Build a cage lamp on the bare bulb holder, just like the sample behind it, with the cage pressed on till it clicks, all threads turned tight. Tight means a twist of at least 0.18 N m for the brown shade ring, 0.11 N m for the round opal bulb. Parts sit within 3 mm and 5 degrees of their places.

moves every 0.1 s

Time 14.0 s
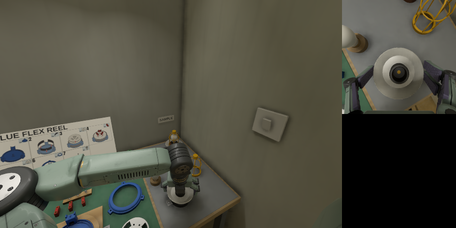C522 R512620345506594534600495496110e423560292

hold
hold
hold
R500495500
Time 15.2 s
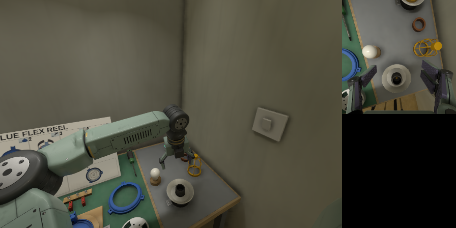C522 R508597358504597524597490522103e431551297

R500504551493484498491
R506511550494484499500
R511516548495484499491
R517519544495484499500
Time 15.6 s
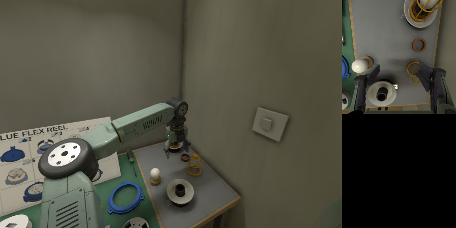C522 R510600382503599512587491549089e446554310

R521522542495484500491
R525526539495484501500
R525527533495485501494
R521525525496487501500
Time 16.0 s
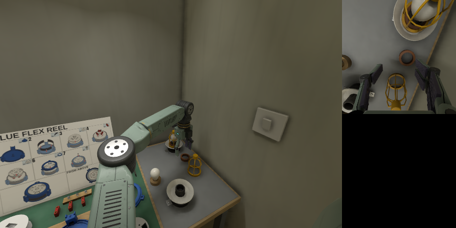C522 R520610398501600503573497568077e468560322

R515523518498489501500
R508516510499494501500
R503509504500497501500
hold
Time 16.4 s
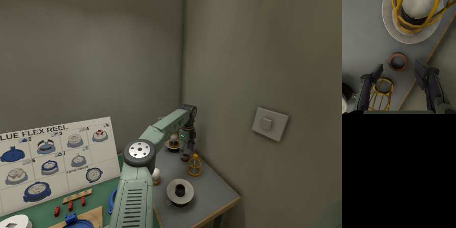C522 R524617403500600499565501576077e479565326

R500501500501500500500
hold
hold
R498506500
